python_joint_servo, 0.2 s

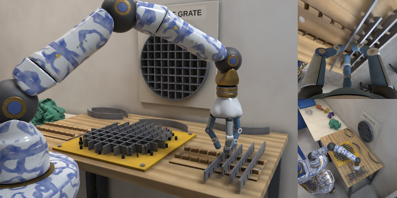R joints 30 46 -18 75 15 61 40, 486 -364 58, 0 0 -100, 1 -100 0, 24, tips 0 -19 147, 18 10 147, -17 10 147. Torso joints 517. Base. Camera -335 -613 354, 84 52 -18, 53 -85 -2
arm.servo_j([0.515, 0.807, -0.323, 1.313, 0.265, 1.069, 0.691])
arm.gripper.move(0.024)
arm.move_thumb(0.000, -0.019, 0.147)
arm.move_index(0.018, 0.010, 0.147)
arm.move_middle(-0.017, 0.010, 0.147)
torso.move(0.517)
base.move(0.000, 0.000, 0.000)

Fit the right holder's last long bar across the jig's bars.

arm.servo_j([0.509, 0.821, -0.321, 1.336, 0.267, 1.023, 0.692])
arm.gripper.move(0.015)
arm.move_thumb(0.000, -0.013, 0.147)
arm.move_index(0.014, 0.007, 0.147)
arm.move_middle(-0.012, 0.007, 0.147)
base.move(0.000, 0.000, -0.001)
